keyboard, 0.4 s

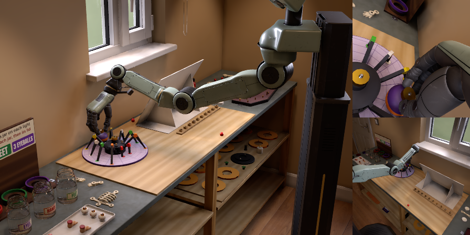R -330 886 2061, 0 100 0, -78 0 -63, 21, tips 20 35 149, 31 76 150, 8 74 150, -13 48 79. Base. Camera 979, 0 37 93, 100 -1 0

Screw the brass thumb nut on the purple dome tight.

> x18 thumb 1 9 -2 index -1 -5 -2 middle 0 -1 -1 ring 0 0 -4
